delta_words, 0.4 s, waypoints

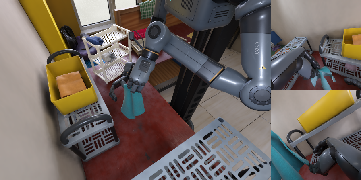R -100 579 460, 23 30 -93, -96 -10 -27, 40, tips 17 19 123, 26 75 125, 6 75 124, -15 75 121. L -29 402 374, -30 95 13, 27 -5 96, 0, tips 11 -37 123, 24 -50 125, 6 -55 126, -13 -48 121. Base. Camera 743, -2 75 66, 100 3 0

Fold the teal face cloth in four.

R right 10 up 2 near 37 tipnear 1 cw 2 tipleft 3 open 1t500500500i500500500m500500500r500500500 L right 0t508479492i499512495m500508497r500500500 B500500500
